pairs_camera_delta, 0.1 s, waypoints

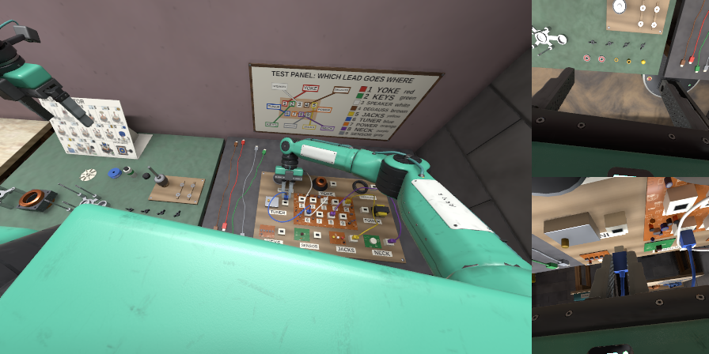R 87 78 757, -7 97 24, 99 9 -6, 17. L -503 -149 445, 0 53 85, 98 17 -11, 110. Base. Camera 765, 0 -53 -85

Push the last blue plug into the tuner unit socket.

R: position x=+0 y=+3 z=+5 rotation rx=+0.2 ry=+0.0 rz=+0.0 grip=-17 | L: position x=+0 y=+0 z=+0 | base forward=+0 left=+1 turn_left=+0.0
